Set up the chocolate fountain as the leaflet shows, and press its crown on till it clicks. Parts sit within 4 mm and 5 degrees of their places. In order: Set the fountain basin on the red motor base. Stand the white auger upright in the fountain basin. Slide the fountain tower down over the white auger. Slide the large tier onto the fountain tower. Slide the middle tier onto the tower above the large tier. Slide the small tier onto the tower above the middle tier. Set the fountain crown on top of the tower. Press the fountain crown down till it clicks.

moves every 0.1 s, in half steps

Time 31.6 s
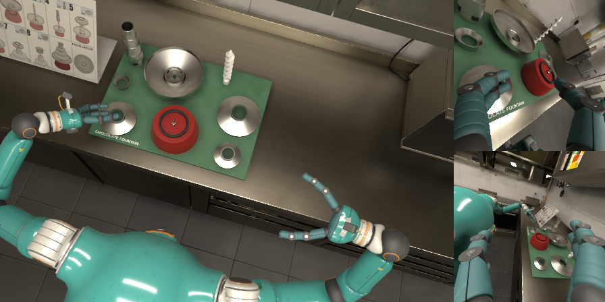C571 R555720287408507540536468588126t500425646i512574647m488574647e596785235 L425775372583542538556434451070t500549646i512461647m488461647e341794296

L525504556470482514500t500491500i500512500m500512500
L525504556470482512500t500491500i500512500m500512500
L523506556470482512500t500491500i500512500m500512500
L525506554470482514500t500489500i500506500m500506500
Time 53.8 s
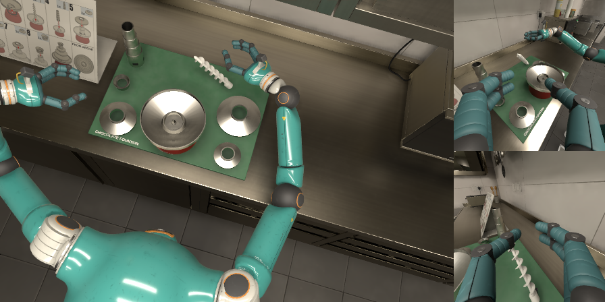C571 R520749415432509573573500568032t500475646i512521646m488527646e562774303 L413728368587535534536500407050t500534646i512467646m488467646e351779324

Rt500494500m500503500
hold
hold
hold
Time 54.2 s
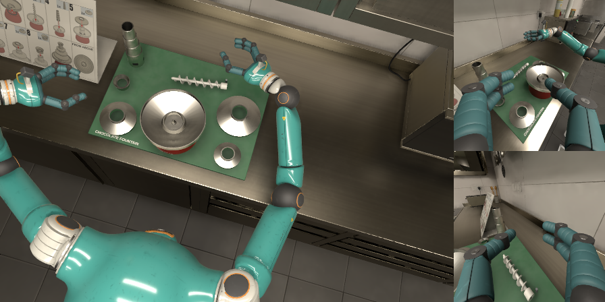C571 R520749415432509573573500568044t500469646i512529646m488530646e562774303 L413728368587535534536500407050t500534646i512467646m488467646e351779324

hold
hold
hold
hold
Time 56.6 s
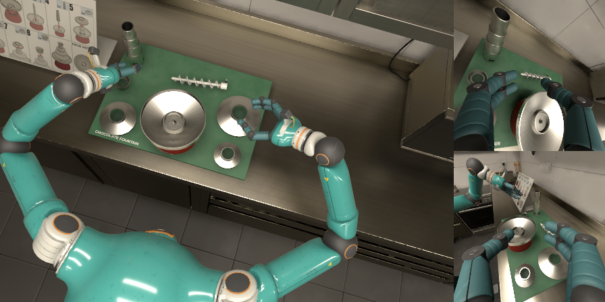C571 R530728351424534556560500580049t500466646i512533646m488533646e594762270 L443750397548560564584447487037t500528646i512473647m488473647e362765338

L534520532478472494500
L534520532478472496500
L536522532478472496500
L536522530478472496500
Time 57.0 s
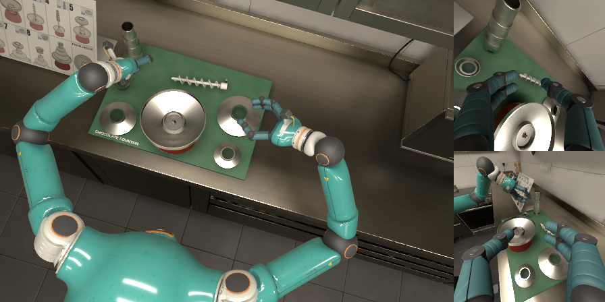C571 R530728351424534556560500580049t500466646i512533646m488533646e594762270 L450755404537570561581444515037t500528646i512473647m488473647e375763346

L534524530480472496500
L534524530480472496500
L536524528478472494500
L538524527478472494500
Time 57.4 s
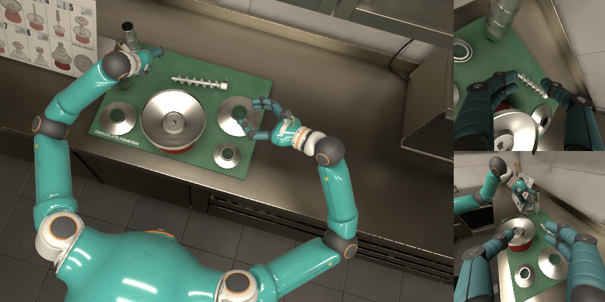C571 R530728351424534556560500580049t500466646i512533646m488533646e594762270 L458761411528578555573445541037t500528646i512473647m488473647e388761351

L538528527478472496500
L538528525480472496500
L536530520480472496500
L536530518478472496500
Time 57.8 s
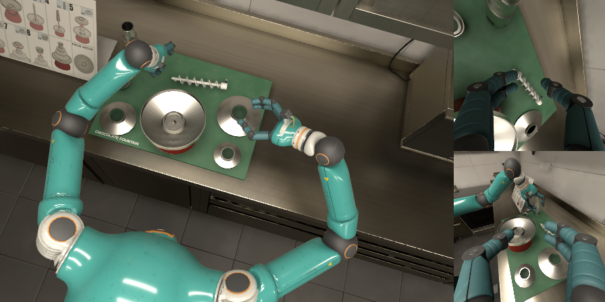C571 R530728351424534556560500580049t500466646i512533646m488533646e594762270 L466768416519586546560452564037t500528646i512473647m488473647e402760353

L538532515478472494500
L538534509480472494500
L536536504478472496500
L536536500478472496500
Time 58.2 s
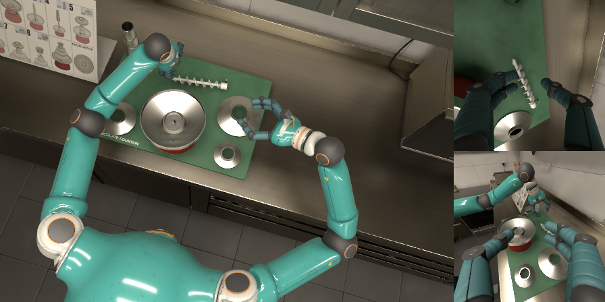C571 R530728351424534556560500580049t500466646i512533646m488533646e594762270 L474776417514593534542463583037t500528646i512473647m488473647e416758354

L536536496480472496500
L534538492480472494500
L530536490480472494500
L528532490480474496500
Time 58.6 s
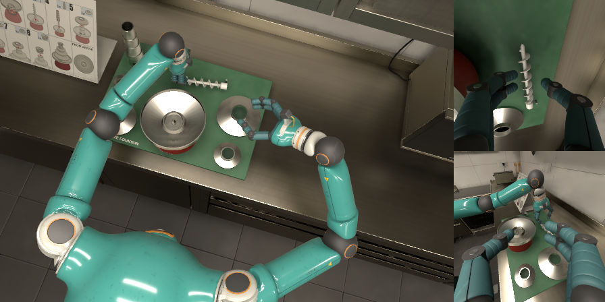C571 R530728351424534556560500580049t500466646i512533646m488533646e594762270 L481784415512597521522476595037t500528646i512473647m488473647e427756352

L522526492484480498500
L516518494490488498500
L508508496496494498500
hold
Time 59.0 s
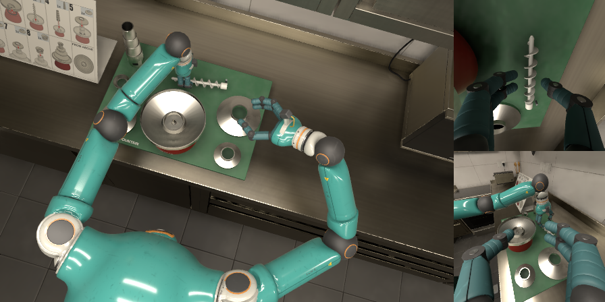C571 R530728351424534556560500580049t500466646i512533646m488533646e594762270 L484787414512598516513483598037t500528646i512473647m488473647e432755351

hold
hold
hold
L498520506498500500500
L498538510498498498500
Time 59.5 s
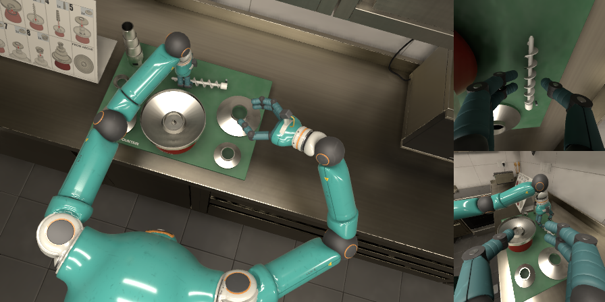C571 R530728351424534556560500580049t500466646i512533646m488533646e594762270 L484789415512598515513483598037t500528646i512473647m488473647e432755351

L498544512498498498500
L500538510498498498500
L502532506
L502528504
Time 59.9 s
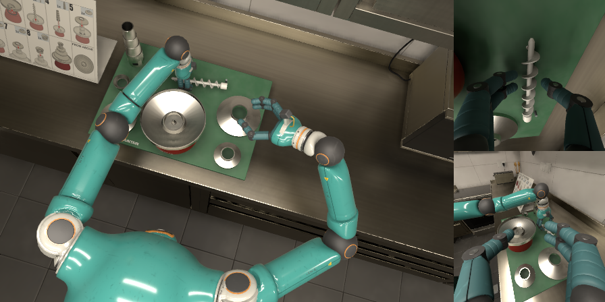C571 R530728351424534556560500580049t500466646i512533646m488533646e594762270 L484797417513598514511484598037t500528646i512473647m488473647e433758350

L502524504
L502522504
L502512502
hold
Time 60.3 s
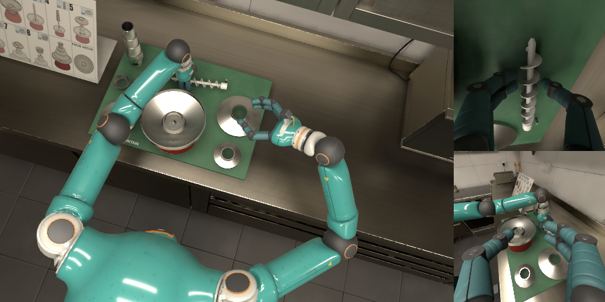C571 R530728351424534556560500580049t500466646i512533646m488533646e594762270 L484802417513598514511484598037t500528646i512473647m488473647e434760350

Lt500496500i500504500m500504500
Lt500495500i500505500m500505500
Lt500495500i500505500m500505500
Lt500495500i500505500m500505500
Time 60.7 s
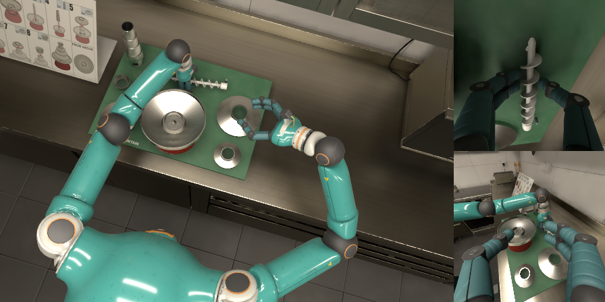C571 R530728351424534556560500580049t500466646i512533646m488533646e594762270 L484802417513598514511484598028t500523645i512478647m488478647e434760350

Lt500495500i500505500m500505500
Lt500495500i500505500m500505500
Lt500495500i500505500m500505500
Lt500495500i500505500m500505500
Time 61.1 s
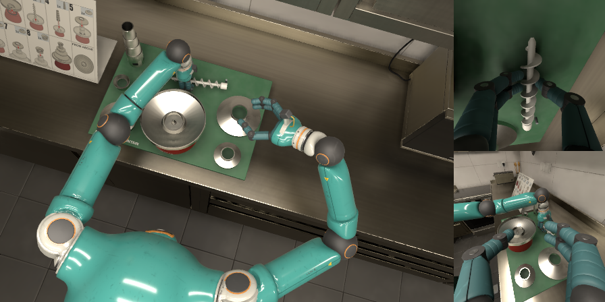C571 R530728351424534556560500580049t500466646i512533646m488533646e594762270 L484802417513598514511484598017t500517645i512484647m488483647e434760350

Lt500495500i500505500m500505500
Lt500495500i500505500m500505500
Lt500495500i500505500m500505500
Lt500495500i500505500m500505500
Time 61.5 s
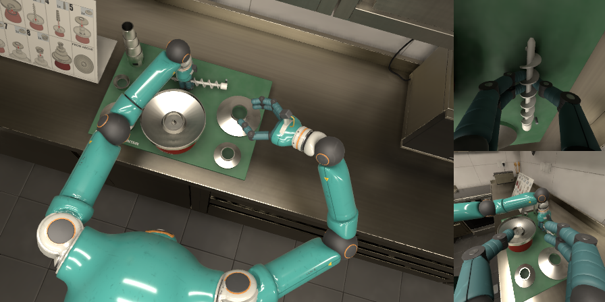C571 R530728351424534556560500580049t500466646i512533646m488533646e594762270 L484802417513598514511484598007t500512646i512488647m488488647e434760350

Lt500500499i500501500m500502500
Lt500490495i500508496m500507497
Lt500480490i500515493m500514493
Lt500474485i500520490m500520490
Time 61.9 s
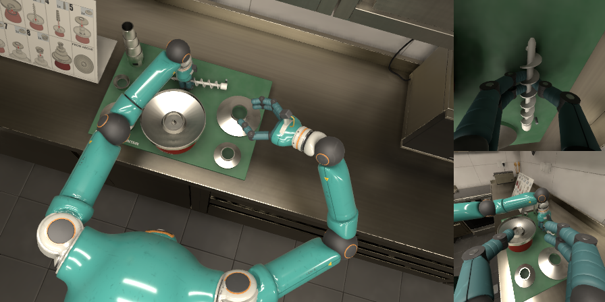C571 R530728351424534556560500580049t500466646i512533646m488533646e594762270 L484802417513598514511484598004t500511645i512490647m488489646e434760350

Lt500475486
Li500520490
hold
hold
L500486500
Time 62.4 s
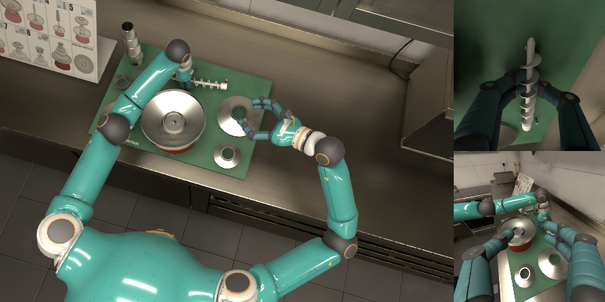C571 R530728351424534556560500580049t500466646i512533646m488533646e594762270 L484802417513598514511484598003t500510645i512490646m488489646e434760350

L500470500
L500460500
L500462500500502500500
L498462502506506502500
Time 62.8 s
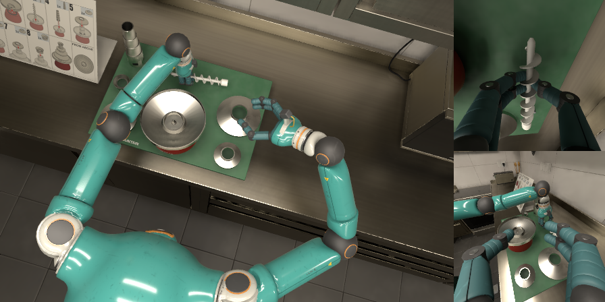C571 R530728351424534556560500580049t500466646i512533646m488533646e594762270 L484793417513598515513483598003t500510645i512490646m488489646e435755350

L496466502510510506500e494498500
L492468502514514508500
L492468502518516508500
L490472502516514508500
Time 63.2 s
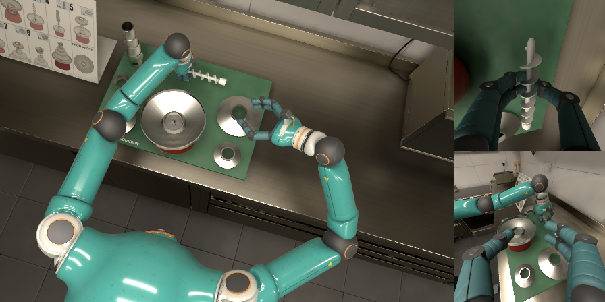C571 R530728351424534556560500580049t500466646i512533646m488533646e594762270 L482786418510596525524473593003t500510645i512490646m488489646e431756351

L492480502510510506500
hold
hold
hold
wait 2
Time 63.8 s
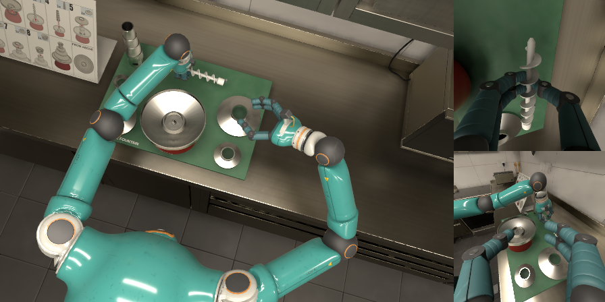C571 R530728351424534556560500580049t500466646i512533646m488533646e594762270 L482784418508596528527471592003t500510645i512490646m488489646e430755351

L498490500504504502500
L494480502510510504500t500477487m500520490
L492472502516516508500
L492466500520520510500
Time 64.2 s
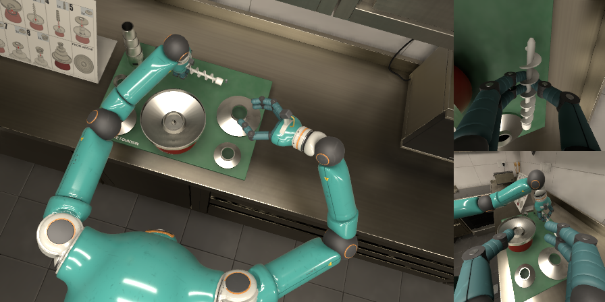C571 R530728351424534556560500580049t500466646i512533646m488533646e594762270 L481780419507594534535466587003t500510645i512490646m488489646e427755352

L494460496524522510500e464492508
L496460496524524510500e464488508
L498458496524524510500
L500458496524524510500
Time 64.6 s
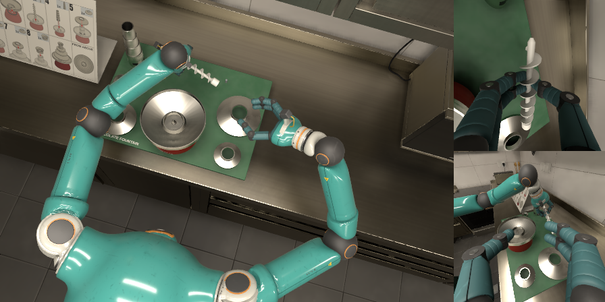C571 R530729351424534556560500580049t500466646i512533646m488533646e594762270 L480771418507587550552454572003t500510645i512490646m488489646e420754353

L500458494524524510500
L500460494524522510500
L502458494524522510500
L502458494524524510500
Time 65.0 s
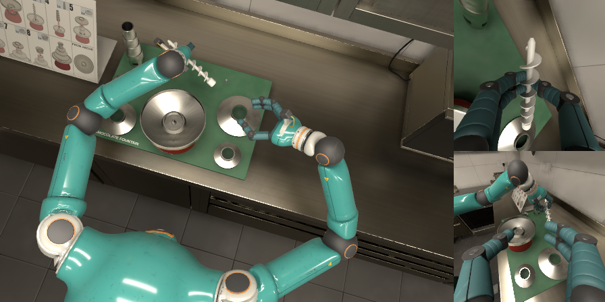C571 R530728351424534556560500580049t500466646i512533646m488533646e594762270 L480762417510576564568448552003t500510645i512490646m488489646e414752354

L502460492524524510500
L502460492524524510500
L502458490524524512500
L502458488524524512500
